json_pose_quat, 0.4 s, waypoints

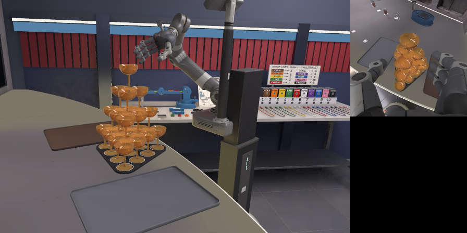R 100 542 462, -10 81 -57, 99 12 0, 114, tips 0 -70 176, 30 68 178, 0 68 178, -30 68 178. Base. Camera -957 1402 575, 68 -67 -29, -69 -72 3
{"arm": {"position": [0.100, 0.542, 0.462], "rotation": [0.344, -0.588, -0.664, -0.307], "gripper": 0.114, "thumb": [0.000, -0.070, 0.176], "index": [0.030, 0.068, 0.178], "middle": [0.000, 0.068, 0.178], "ring": [-0.030, 0.068, 0.178]}, "base": [0.000, 0.000, 0.000]}

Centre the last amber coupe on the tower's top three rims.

{"done": true}
